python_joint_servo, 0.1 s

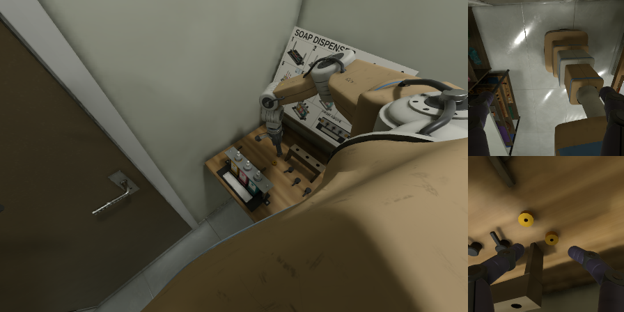R joints 69 51 -112 68 -62 -9 141, 318 -525 933, -14 -23 -96, 87 -50 -1, 53, tips 0 -35 146, 0 35 147. L joints 143 21 -121 96 -84 56 -119, 332 229 1364, -18 0 -98, 0 -100 0, 126, tips 0 75 146, 0 -74 147. Torso joints 726. Base. Head -40 55. Camera 70 -48 1584, 44 -37 -82, -64 -77 0
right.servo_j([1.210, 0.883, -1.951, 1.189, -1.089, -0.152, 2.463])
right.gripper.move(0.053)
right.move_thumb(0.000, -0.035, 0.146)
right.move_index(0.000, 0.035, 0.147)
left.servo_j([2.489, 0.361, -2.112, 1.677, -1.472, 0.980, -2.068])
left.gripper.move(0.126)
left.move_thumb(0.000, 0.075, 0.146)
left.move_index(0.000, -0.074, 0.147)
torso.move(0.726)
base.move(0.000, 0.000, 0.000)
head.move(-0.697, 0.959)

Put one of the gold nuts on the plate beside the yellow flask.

right.servo_j([1.163, 0.771, -1.986, 1.002, -1.097, -0.148, 2.439])
right.gripper.move(0.035)
right.move_thumb(0.000, -0.025, 0.145)
right.move_index(0.000, 0.024, 0.146)
left.servo_j([2.488, 0.360, -2.116, 1.674, -1.472, 0.981, -2.073])
